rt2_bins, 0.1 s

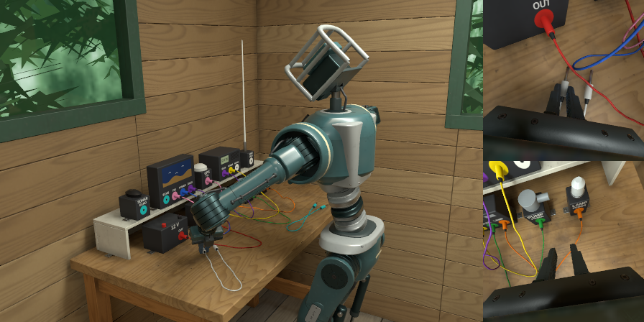R 444 -397 979, 50 1 -87, 0 -100 0, 27. L 440 208 836, 40 -30 -87, -59 -80 0, 12. Base. Camera -493 1345 1559, 53 -80 -26, -84 -55 -3

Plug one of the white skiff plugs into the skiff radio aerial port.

0 128 128 128 128 128 128 193 126 129 131 128 128 128 254 128 128 128
